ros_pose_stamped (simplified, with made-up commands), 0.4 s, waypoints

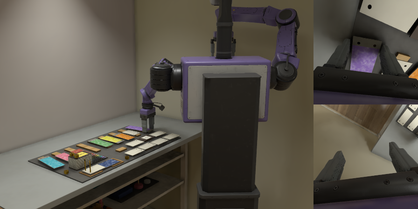R 484 -76 461, 0 0 -100, 0 100 0, 94. L 631 317 27, 0 0 -100, -86 52 0, 64. Base. Camera -1448 280 678, 97 -1 -24, -1 -100 -1
right_pose: {position: {x: 0.4835, y: -0.0755, z: 0.4614}, orientation: {x: 0.001, y: 1.000, z: 0.000, w: 0.000}}
right_gripper: {position: 0.0940}
left_pose: {position: {x: 0.6309, y: 0.3174, z: 0.0270}, orientation: {x: 0.491, y: -0.871, z: -0.001, w: 0.001}}
left_gripper: {position: 0.0640}
base: {forward: 0.0000, left: 0.0000, turn_left: 0.000}

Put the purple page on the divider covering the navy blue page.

right_pose: {position: {x: 0.4835, y: -0.0753, z: 0.4614}, orientation: {x: 0.001, y: 1.000, z: 0.000, w: 0.000}}
left_pose: {position: {x: 0.6312, y: 0.3175, z: 0.0267}, orientation: {x: 0.491, y: -0.871, z: -0.001, w: 0.001}}
left_gripper: {position: 0.0471}
